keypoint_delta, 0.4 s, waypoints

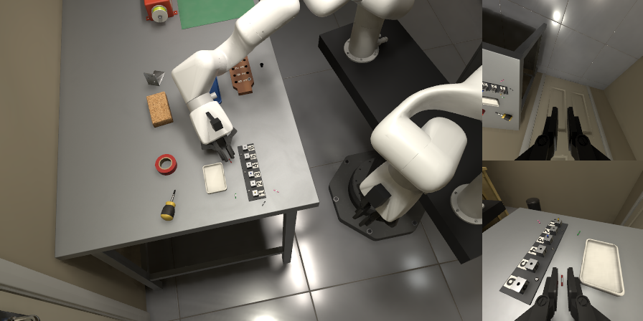R -129 1017 544, 42 50 -76, -87 0 -49, 13. L 207 858 289, -36 91 -22, 52 0 -85, 13. Camera 1042, -7 89 45, 100 8 0

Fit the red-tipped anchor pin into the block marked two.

R500501499491500496511500507 L500500500
